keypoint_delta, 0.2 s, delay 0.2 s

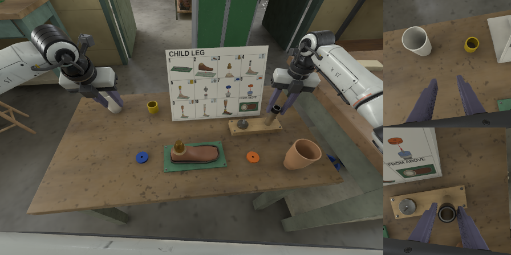R 338 464 444, 0 100 0, 98 0 -21, 43. L -281 398 415, -3 94 35, 100 1 8, 42. Base. Head 2 53. Camera 577, 0 79 61, 100 0 0

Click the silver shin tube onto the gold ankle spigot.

R500493500542500491458500509 L500500500 B500500500 E500500
